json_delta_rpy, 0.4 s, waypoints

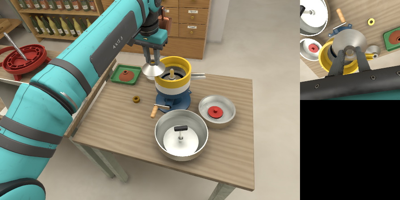R 794 -205 285, 0 0 -100, 32 95 0, 27. Camera 274 -343 721, 60 20 -78, 18 -98 -12

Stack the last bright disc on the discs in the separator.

{"arm": {"position": {"x": 40.7, "y": -63.1, "z": -19.6}, "rotation": {"roll": -0.4, "pitch": 0.2, "yaw": -0.5}, "grip": 0.00}}
